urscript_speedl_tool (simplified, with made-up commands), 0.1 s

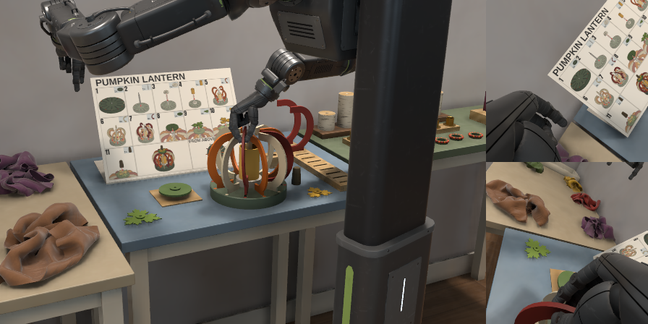R 7 488 1483, -2 98 -19, -99 0 13, 2, tips 13 30 104, 20 45 106, 6 45 105, -8 36 47, -18 35 43. L -389 361 1506, 0 100 0, 10 0 -100, 45, tips 13 0 104, 13 -79 105, 6 -37 62, -8 -34 55, -18 -32 50. Base. Camera 1472, 0 35 94, 100 -1 0

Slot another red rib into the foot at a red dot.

right: speedl(in_tool([0.009, 0.005, 0.015, 0.00, 0.00, 0.00]), a=5)
right: rq_move(255)
right: set_thumb([0.000, 0.000, 0.000])
right: set_index([0.000, 0.000, 0.000])
right: set_middle([0.000, 0.000, 0.000])
right: set_ring([0.000, 0.000, 0.000])
right: set_little([0.000, 0.000, 0.000])
left: speedl(in_tool([0.000, 0.000, 0.000, 0.00, 0.00, 0.00]), a=5)
left: rq_move(111)
left: set_thumb([0.000, 0.000, 0.000])
left: set_index([0.000, 0.000, 0.000])
left: set_middle([0.000, 0.000, 0.000])
left: set_ring([0.000, 0.000, 0.000])
left: set_little([0.000, 0.000, 0.000])
set_base([0.000, 0.000, 0.00])
